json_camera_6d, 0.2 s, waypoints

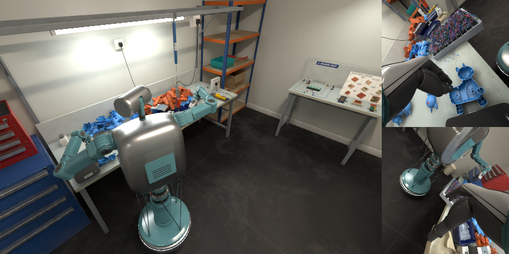R 13 -123 1667, -4 76 65, -69 45 -57, 96, tips 15 -12 123, 21 106 124, 4 106 125. L -718 177 1436, -5 84 53, -53 43 -73, 0, tips 15 -36 124, 21 -51 126, 4 -51 126. Base. Camera 1110, -1 -81 -59
{"right": {"position": [0.013, -0.123, 1.667], "rotation": [0.726, 0.473, -0.499, -0.686, 0.453, -0.569], "gripper": 0.096, "thumb": [0.015, -0.012, 0.123], "index": [0.021, 0.106, 0.124], "middle": [0.004, 0.106, 0.125]}, "left": {"position": [-0.718, 0.177, 1.436], "rotation": [0.848, 0.317, -0.424, -0.527, 0.432, -0.732], "gripper": 0.000, "thumb": [0.015, -0.036, 0.124], "index": [0.021, -0.051, 0.126], "middle": [0.004, -0.051, 0.126]}, "base": [0.000, 0.000, 0.000]}

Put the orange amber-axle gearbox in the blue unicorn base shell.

{"right": {"position": [0.013, -0.123, 1.667], "rotation": [0.726, 0.473, -0.499, -0.686, 0.453, -0.569], "gripper": 0.096, "thumb": [0.015, -0.012, 0.123], "index": [0.021, 0.106, 0.124], "middle": [0.004, 0.106, 0.125]}, "left": {"position": [-0.719, 0.184, 1.440], "rotation": [0.844, 0.322, -0.430, -0.535, 0.429, -0.728], "gripper": 0.021, "thumb": [0.015, -0.026, 0.124], "index": [0.021, -0.068, 0.126], "middle": [0.004, -0.067, 0.126]}, "base": [0.000, 0.000, 0.000]}
